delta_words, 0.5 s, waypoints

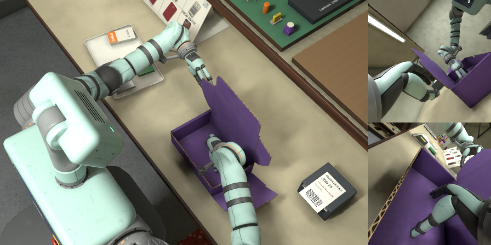R 89 1300 676, 0 100 4, -21 -4 98, 81, tips 13 -11 103, 18 89 104, 4 89 105. L 66 1188 865, 39 69 -61, -37 72 59, 21, tips 12 -22 104, 18 -56 105, 4 -56 105. Base. Camera 1312, 0 85 52, 100 0 0

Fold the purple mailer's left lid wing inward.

R down 10 near 1 tipaway 0t499502500i500500500m500501501 L left 26 up 1 near 50 tipaway 0 open 1t500499500i500499500m500500500 B500500500
